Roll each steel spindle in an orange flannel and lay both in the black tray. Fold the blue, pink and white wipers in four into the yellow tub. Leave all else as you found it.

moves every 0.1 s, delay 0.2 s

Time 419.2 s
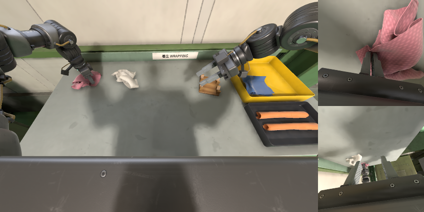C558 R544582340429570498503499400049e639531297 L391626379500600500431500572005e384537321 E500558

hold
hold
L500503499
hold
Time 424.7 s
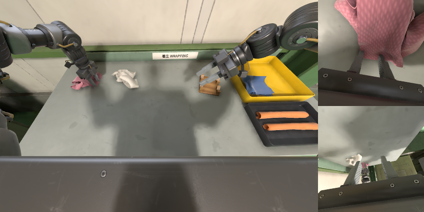C558 R544582340429570498503499400049e639531297 L398626378500600500520500598036e386533322 E500558

hold
L500504500500500500496
hold
L500503499
hold
L500504500500500500496
hold
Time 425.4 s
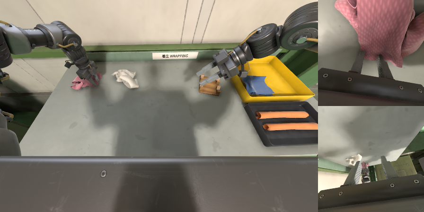C558 R544582340429570498503499400049e639531297 L398626378499600501520500598032e386533322 E500558

L500503499
hold
L499504500500500499496
L499504499
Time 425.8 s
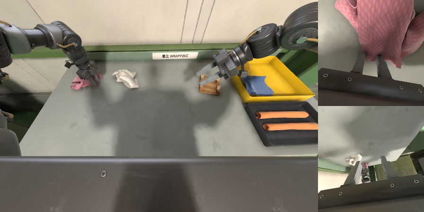C558 R544582340429570498503499400049e639531297 L398626378499600501520499598028e386533322 E500558

L499503499
hold
hold
L499504499
hold
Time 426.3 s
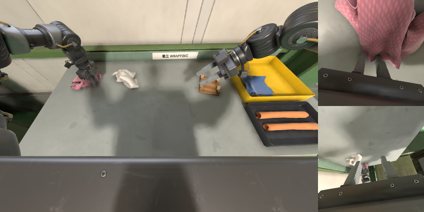C558 R544582340429570498503499400049e639531297 L398626378500600501520499598024e385533321 E500558

hold
L499504499499499500496
hold
hold
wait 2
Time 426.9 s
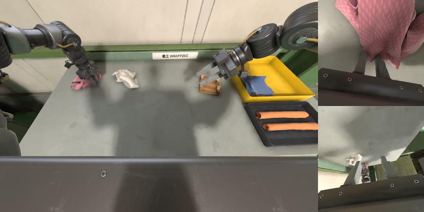C558 R544582340429570498503499400049e639531297 L398626377500600500519500598020e385533321 E500558

L499503499
L499503499500500500496
L499504499
hold
hold
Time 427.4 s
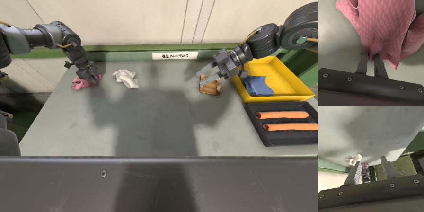C558 R544582340429570498503499400049e639531297 L398626377500600501519499598016e385533321 E500558

hold
hold
hold
L499503499
hold
L499504499
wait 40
L499503499500500500496
hold
L499504499
hold
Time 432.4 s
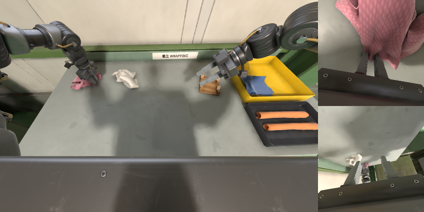C558 R544582340429570498503499400049e639531297 L398626377500600501519499598013e385533321 E500558

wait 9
L499503499
hold
hold
L499504499
hold
L499504499499500500497
hold
hold
L499503499500500500497
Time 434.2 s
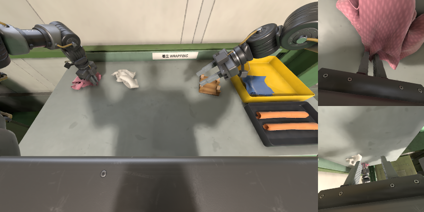C558 R544582340429570498503499400049e639531297 L398626377500600501519499598012e385533321 E500558

hold
L499504499500500500506
hold
hold
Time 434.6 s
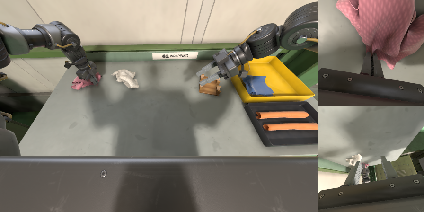C558 R544582340429570498503499400049e639531297 L398626377500600501519499598004e384533321 E500558

hold
hold
hold
L500504500499500500497
hold
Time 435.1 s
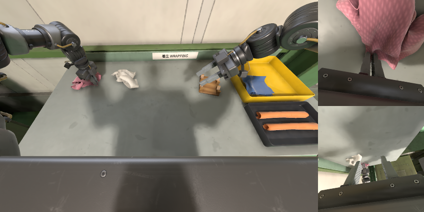C558 R544582340429570498503499400049e639531297 L398626377500600501519499598009e384533321 E500558

hold
L499503499500500500506
hold
L499504499
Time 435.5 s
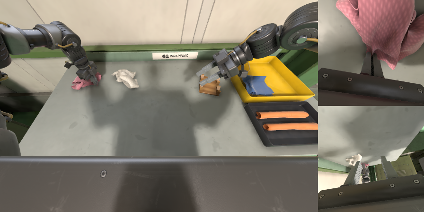C558 R544582340429570498503499400049e639531297 L398626377500600501519499598003e385533321 E500558

hold
L499504499499500500497
hold
hold
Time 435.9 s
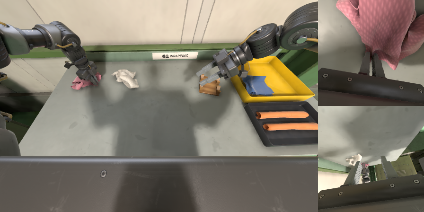C558 R544582340429570498503499400049e639531297 L398626377500600501519499598008e384533321 E500558

L499504499500500500504
L499504499500500500495
hold
hold
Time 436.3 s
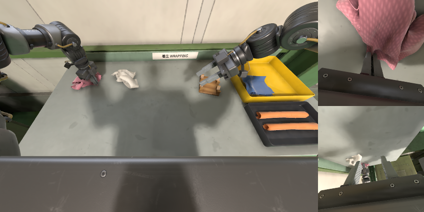C558 R544582340429570498503499400049e639531297 L398626377500600501519499598003e385533321 E500558

hold
hold
L499503498
hold
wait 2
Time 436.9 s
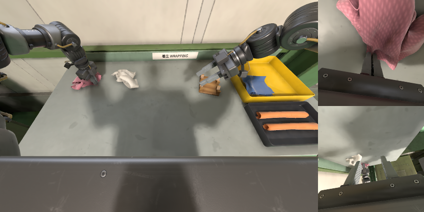C558 R544582340429570498503499400049e639531297 L398626377500600501519499598003e384533321 E500558

L499494499
L497483498499501500500
L496470498499503500500
L496462496500503500500
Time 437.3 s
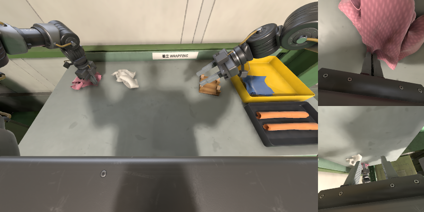C558 R544582340429570498503499400049e640531297 L397625376500600501520499598003e384532320 E500558

L497458495501504500500
L496458494501505499500
L495459494502507499500
L496460493504508498500
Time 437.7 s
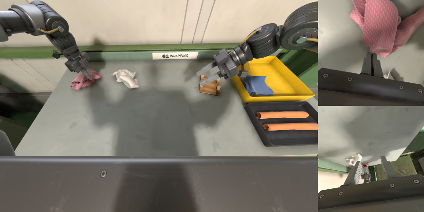C558 R544582340429570498503499400049e640531297 L396609375500600501525499597003e382524317 E500558

L496459492505509497500e485475476
L496459490506510497500
L495460490507511497500
L496460490507511497500
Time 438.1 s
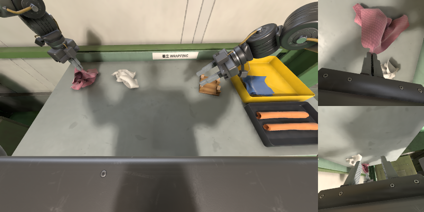C558 R544582340429570497503499400049e640531297 L394592372504600507536492593003e377514309 E500558

L496460490507511497500
L496460490507511497500
L496460490507510496500
L497459489507510496500e492485476
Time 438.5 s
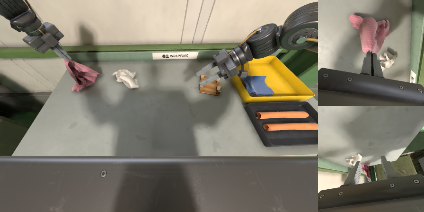C558 R544582340429570497503499400049e640531297 L392575367510598517550480585003e370507298 E500558

L501459489507511497500e496480475
L505460487506512497500e498480476
L509461486506512497500
L512463485506512498500
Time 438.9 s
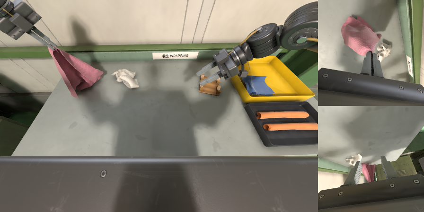C558 R544582340429570497503499400049e640531297 L392557363518595524561469573003e366500287 E500558

L516464485506512498500
L519464485506513497500
L520464484506513497500
L520465484506513498500
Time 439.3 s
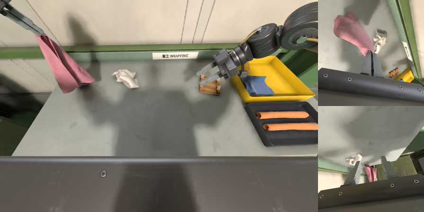C558 R544582340429570497503499400049e640531297 L397542357526592529571461559003e365495279 E500558

L520466484506512498500
L521466484506512498500e504487486
L525469485505513498500
L530473485505513499500
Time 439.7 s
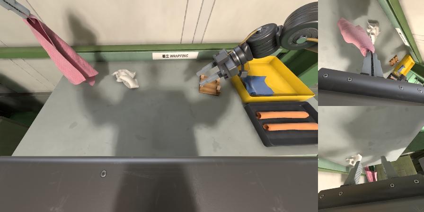C558 R544582340429570497503499400049e640531297 L405527350535588532579454541003e365491273 E500558

L536481488504512500500
L539488490504511501500
L541494492503511502500
L541498493502510502500
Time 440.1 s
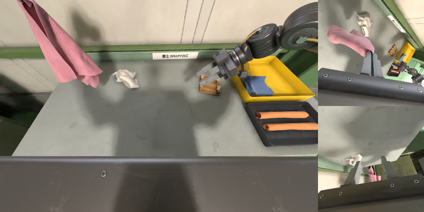C558 R544582340429570498503499400049e640531297 L419517344540586531584452524003e368486270 E500558

L542500494502509502500e513491508
L542500494502509502500
L542499494502509503500
L541499494502509503500
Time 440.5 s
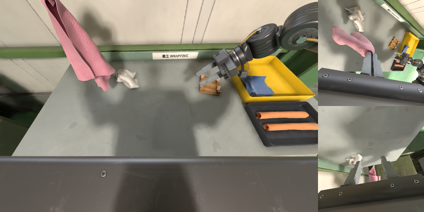C558 R544582340429570498503499400049e640531297 L436517341541587528589455510003e373483273 E500558

L538500495502509502500
L534500495502508501500
L526500496502506501500
L518500497501504501500
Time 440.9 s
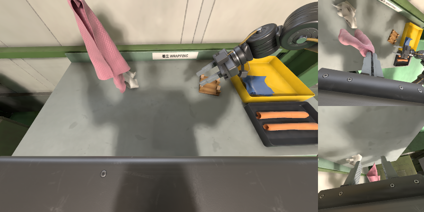C558 R544582340429570498503499400049e639531297 L453516339541588525591458497003e380479278 E500558

L510499498
L504499499500501500500
L500500500
hold
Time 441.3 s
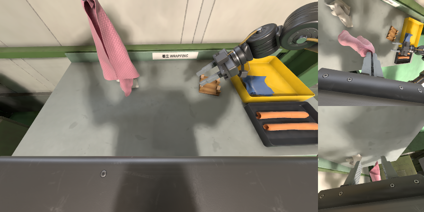C558 R544582340429570498503499400049e639531297 L460516338541588524591459493003e384477281 E500558

hold
hold
hold
hold
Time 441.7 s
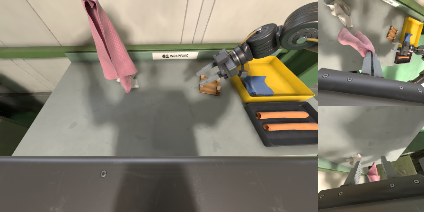C558 R544582340429570498503499400049e640531297 L460516338541588524591459492003e385477281 E500558

hold
hold
hold
hold
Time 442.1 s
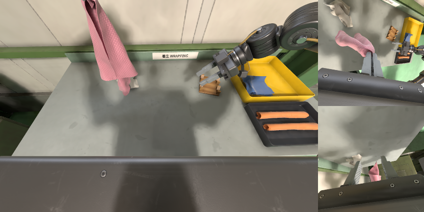C558 R544582340429570498503499400049e640531297 L460516338541588524591459492003e385477281 E500558

hold
hold
hold
hold
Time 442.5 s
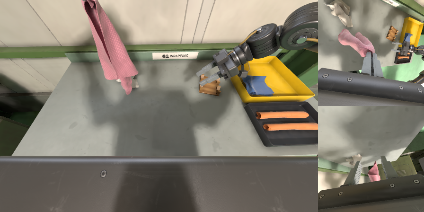C558 R544582340429570498503499400049e640531297 L460516338541588524591459492003e385477281 E500558

hold
hold
hold
hold
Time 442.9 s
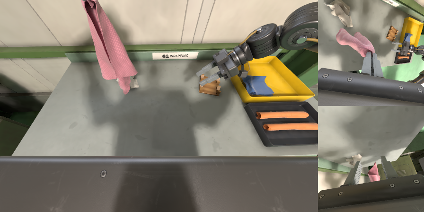C558 R544582340429570498503499400049e640531297 L460516338541588524591459492003e385477281 E500558

hold
hold
hold
hold
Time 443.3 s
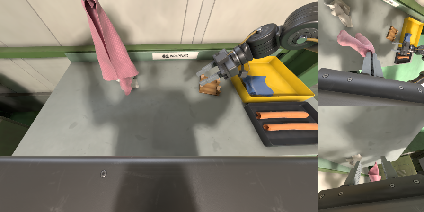C558 R544582340429570498503499400049e640531297 L460516338541588524591459492003e385477281 E500558

hold
hold
hold
hold
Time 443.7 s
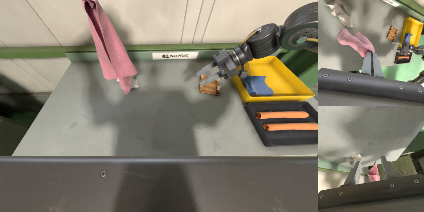C558 R544582340429570498503499400049e640531297 L460516338541588524591459492003e385477281 E500558

hold
hold
hold
hold
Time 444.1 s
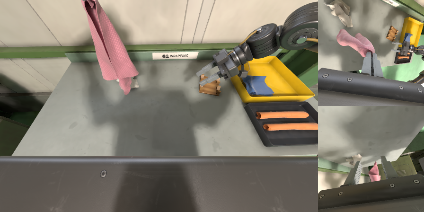C558 R544582340429570498503499400049e640531297 L460516338541588524591459492003e385477281 E500558

hold
hold
hold
hold
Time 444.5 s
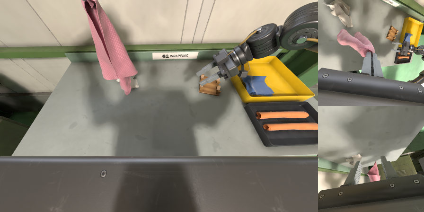C558 R544582340429570498503499400049e640531297 L460516338541588524591459492003e385477281 E500558

hold
hold
hold
hold
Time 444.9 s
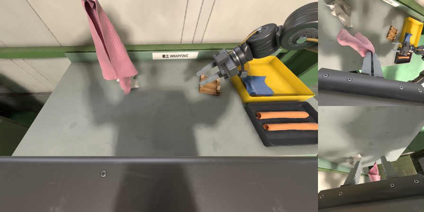C558 R544582340429570498503499400049e640531297 L460516338541588524591459492003e385477281 E500558

hold
R498498500504499501500 L500498500501501500500
R495497500508497503500 L501497500501502500500
R493495500512495505500 L501495500500503500500
R492494500514494506500 L502494500500503500500
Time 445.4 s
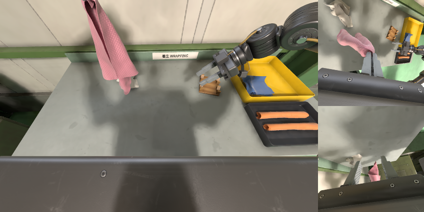C558 R543582340429570498503501400049e640531297 L460516338541588524591459492003e385477281 E500558

R491493500515494506500 L502494500500503500500
R491493500516494506500 L502494499500503500500
R491493499516494506500 L501494499500503500500
R490494499516494506497 L501494500500503500500
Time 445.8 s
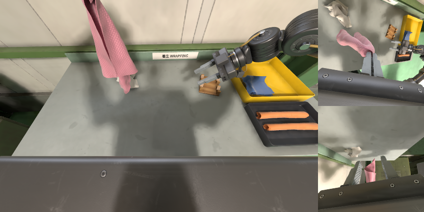C558 R540580340423564505510521403049e642534294 L460514338542588522591459488003e386476281 E500558

R491493500516494507500 L501494500500504500500
R491493500515494507500 L501494500500504500500
R491493499515494506500e503504496 L502494500500503500500
R491493499516494506500 L502494500501503500500
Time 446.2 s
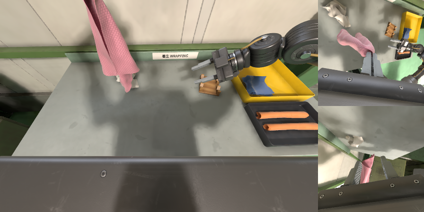C558 R536577340417555513516544412047e644537292 L461511338543588520590459484003e387475281 E500558

R491492498516494506500 L501494500501503500500
R491493498516494506500 L501493500500504500500
R491493499516493507497 L502494500500504500500
R491493499515493507500 L502494500500503500500
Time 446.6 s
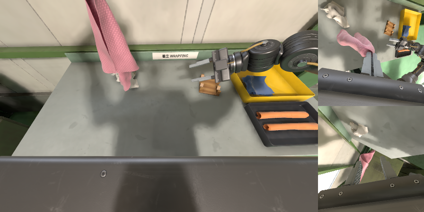C558 R532574340412544516518564426046e645540291 L461509338544588519589459480003e389474280 E500558

R491493499515494506500 L502494500500503500500
R490492498516494506500 L501493500500503500500
R491493497516494506500 L501494499500504500500
R491493498515494507500 L501494500500504500500
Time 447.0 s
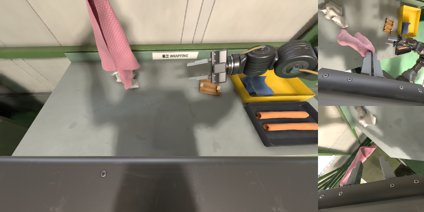C558 R528571339407532516518581444043e645544291 L462506338545588516588459475003e392472280 E500558

R491493498515494507500 L502494500500503500500
R491493498516494506497 L502494500500503500500
R492493497516494506500 L501494500500503500500
R492493497516493506500e495505507 L501494500501504500500
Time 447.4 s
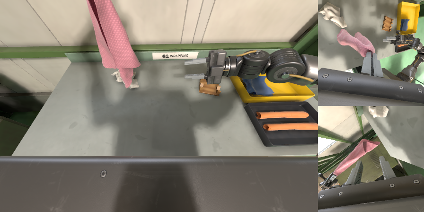C558 R524568338403520514514593465043e645548292 L463504338546588514587459471003e394471280 E500558

R491493497515494506500 L501494500501503500500
R491493498515495506500 L501494500500503500500
R490494498516498506500 L501494500500503500500
R488495499517500506500 L502494499500504500500
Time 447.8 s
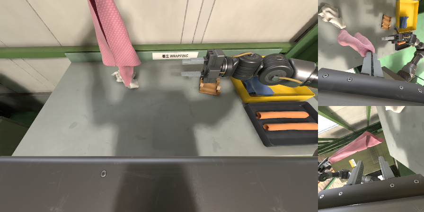C558 R521565337401509508508599489040e643551295 L463501338546588512585460467003e397469279 E500558

R487494500517503505500 L502494499500504500500
R486495501516505505500 L502493500500503500500
R486495500516506505500 L501494500500503500500
R486496500516506505500 L501494500500504500500
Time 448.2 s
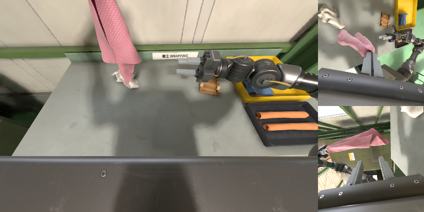C558 R516562337400499508500599513040e640555298 L464499338547588510583459463003e400467278 E500558

R487495500516506504500e491510509 L501494500500503500500
R487495500516506505500e490510510 L502494500501503500500
R486495500517506505500e488512511 L502494500500503500500
R487496500515506504500e488516509 L501494500500503500500
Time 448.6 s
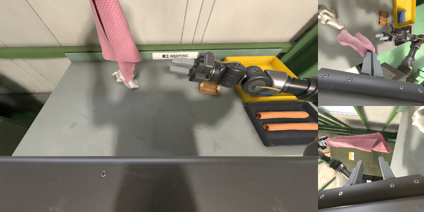C558 R510560337402490515496593536040e637560302 L464496338547588508582459459003e404465278 E500558

R492497500510504503500e492510506 L501496500
Re497505502
hold
L499500499500501499500
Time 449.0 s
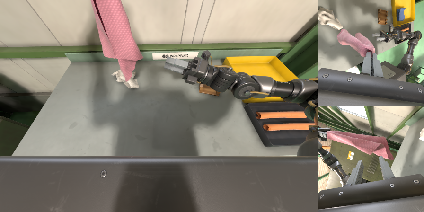C558 R506559337404481520494584555040e632565305 L465494338547588506580460456003e407464277 E500558

hold
hold
hold
hold
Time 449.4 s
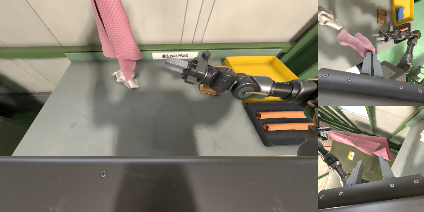C558 R505558337404480520494583555040e632565305 L465494338548587506580459456003e406464277 E500558

hold
hold
L500500500
hold
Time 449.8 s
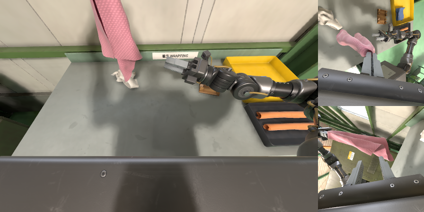C558 R505558337404480520494583555040e632565305 L465494338548587506580459456003e406464277 E500558

R496498499505501501500 L501498500500501500500
R490496499511504503500 L501495500500502500500
R487495500515505504500 L501494500500503500500
R486495500516506505500 L501494500500503500500
